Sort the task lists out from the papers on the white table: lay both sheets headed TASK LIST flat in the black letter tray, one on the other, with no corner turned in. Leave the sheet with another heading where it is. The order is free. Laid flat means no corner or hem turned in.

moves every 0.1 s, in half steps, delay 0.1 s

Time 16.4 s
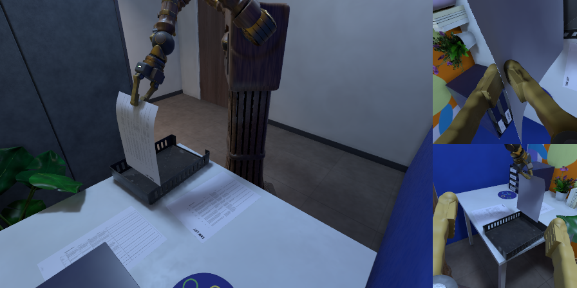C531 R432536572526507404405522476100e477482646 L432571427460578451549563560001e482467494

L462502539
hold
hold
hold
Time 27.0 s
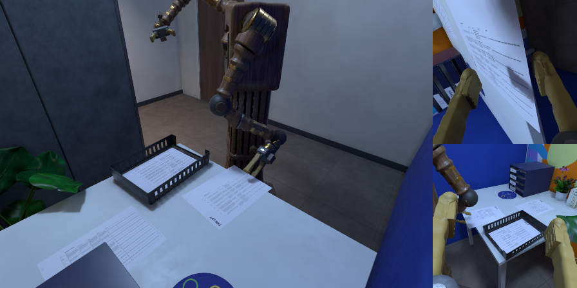C531 R432536572526507404405522476100e477482646 L533655440437551441537586534060e508589476

L503500500500500500460
L503500500500500500460
L500500500500500500470
hold
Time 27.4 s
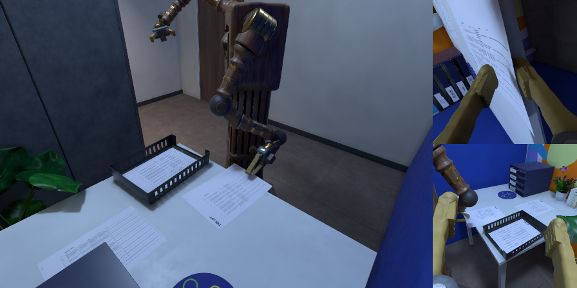C531 R432536572526507404405522476100e477482646 L534655440437550441537587534009e508589476

hold
L503500500
hold
hold
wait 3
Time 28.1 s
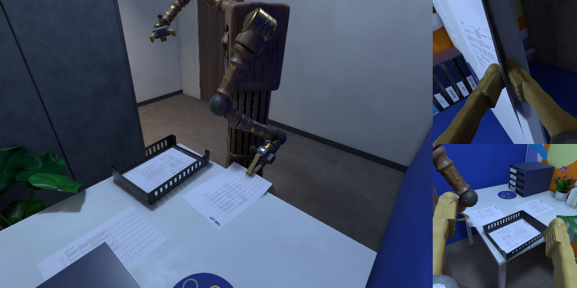C531 R432536572526507404405522476100e477482646 L533655440436550441537587534001e508589476

hold
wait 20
L499468499506500494500
L494436494512500489500
L488402487516500482500
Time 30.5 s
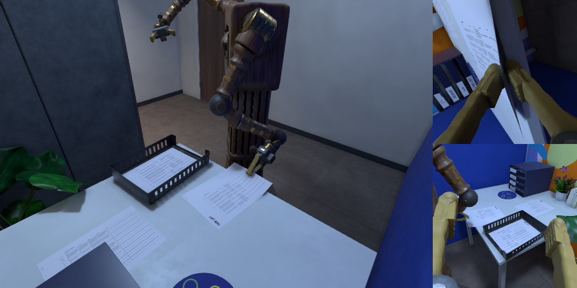C531 R432536572526507404405522476100e477482646 L533654440437551441538586534001e507589476

L481384480520500478500e393416483
L470378468522500476500e386402487
L459378457522500476500e384388492
L448386445522500476500e385376499
